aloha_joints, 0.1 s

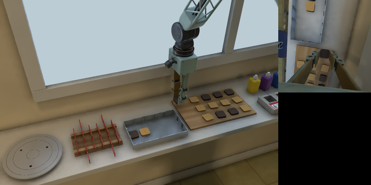R joints -11 42 107 0 32 -80, 768 143 78, 0 0 -100, 100 2 0, 41. Torso joints 107. Camera -145 655 873, 76 -26 -60, -33 -94 -1
[-0.192, 0.725, 1.860, -0.003, 0.553, -1.391, 0.23, 0.107]

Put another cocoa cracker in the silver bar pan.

[-0.256, 0.707, 1.896, 0.000, 0.539, -1.331, 0.22, 0.107]
